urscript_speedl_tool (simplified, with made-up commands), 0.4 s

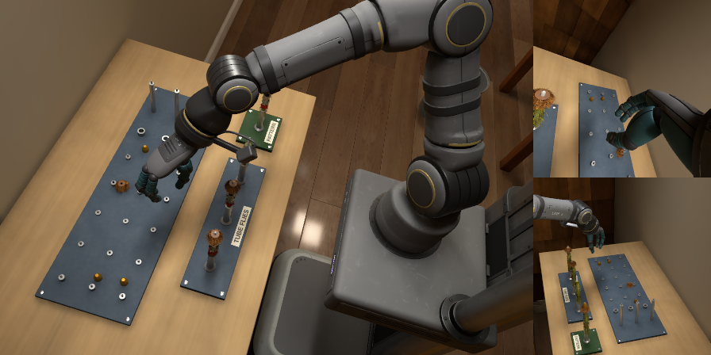R -58 643 370, 0 100 0, -86 0 -51, 28, tips 13 19 104, 20 60 105, 6 59 105. Base. Camera 802, 14 84 53, 99 -16 0

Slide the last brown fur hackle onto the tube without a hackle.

speedl(in_tool([-0.157, 0.041, 0.094, 0.00, 0.01, -0.71]), a=5)
rq_move(166)
set_thumb([0.000, 0.000, 0.000])
set_index([0.000, 0.000, 0.000])
set_middle([0.000, 0.000, 0.000])
set_base([0.000, 0.000, 0.000])
